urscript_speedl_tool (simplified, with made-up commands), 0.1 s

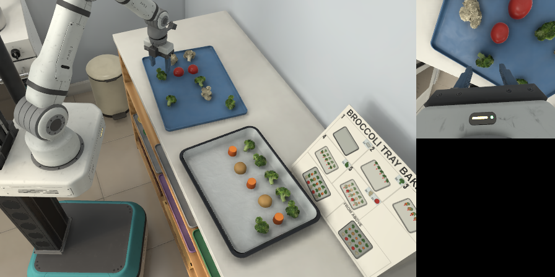R -158 957 1149, 0 100 1, 86 1 -51, 63. Base. Camera 1030, 3 78 63, 100 -4 0

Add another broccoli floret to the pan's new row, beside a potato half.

speedl(in_tool([0.015, -0.003, 0.086, 0.00, 0.00, 0.05]), a=5)
rq_move(110)
set_base([0.000, 0.000, 0.00])
